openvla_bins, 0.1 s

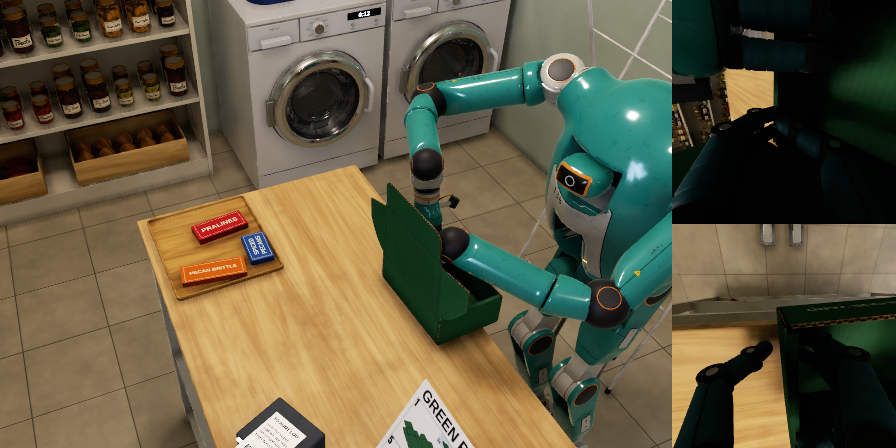R 213 64 1700, 6 83 55, 43 48 -77, 25, tips 0 -21 145, 12 21 147, -12 21 147. L 154 62 1628, -32 9 94, 30 95 1, 0, tips 0 1 143, 12 -11 147, -12 -12 148. Base. Camera 2044, 0 -76 -65

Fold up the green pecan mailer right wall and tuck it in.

128 128 128 128 128 128 51 128 128 128 128 128 128 128 128 128 128 128 128 128 128 128 0 128 128 128 128 128 128 128 128 128 128 128 128
